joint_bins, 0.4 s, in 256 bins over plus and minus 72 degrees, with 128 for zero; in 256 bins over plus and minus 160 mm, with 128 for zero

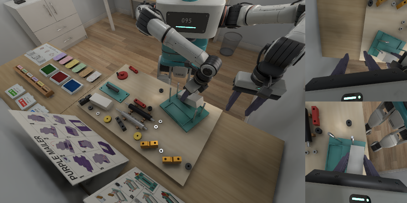R joints 108 -15 -118 64 -53 86 17, 404 62 79, -17 -22 -96, -78 63 0, 54. L joints 119 37 -115 78 -66 89 27, 534 254 197, 0 0 -100, -16 -99 0, 60. Torso joints 309. Base. Camera 895 16 681, -56 -17 -81, -22 97 -5

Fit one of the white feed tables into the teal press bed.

128 129 128 130 126 124 129 100 128 128 128 128 128 128 128 119 128 128 128 128
